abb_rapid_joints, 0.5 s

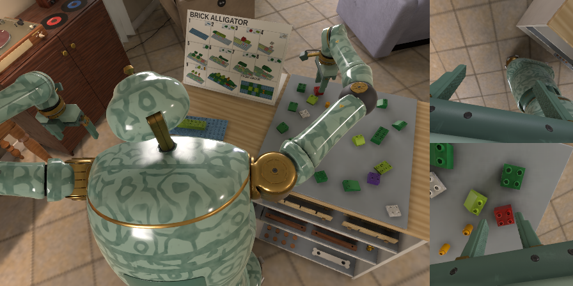R joints 124 53 -109 60 -110 103 -121, 654 -470 58, 1 2 -100, 100 8 1, 44. L joints 54 126 -9 140 161 -101 65, 335 353 197, 0 0 -100, 0 -100 0, 110. Torso joints 106. Base. Camera -157 -181 857, 56 11 -82, 5 -99 -11
T_ROB_R: MoveAbsJ [123.6,52.6,-108.5,59.9,-110.4,102.6,-121.1], vmax, fine, tool0;
T_ROB_R: g_MoveTo 44.4;
T_ROB_L: MoveAbsJ [54.2,126.1,-9.0,139.7,161.2,-100.6,65.2], vmax, fine, tool0;
T_ROB_L: g_MoveTo 110.0;
Set_torso [106.4];
Set_base [0.0,0.0,0.0];

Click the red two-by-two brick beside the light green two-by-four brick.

T_ROB_R: MoveAbsJ [122.8,52.0,-108.4,58.6,-110.4,101.7,-121.6], vmax, fine, tool0;
Set_base [0.1,0.2,0.0];
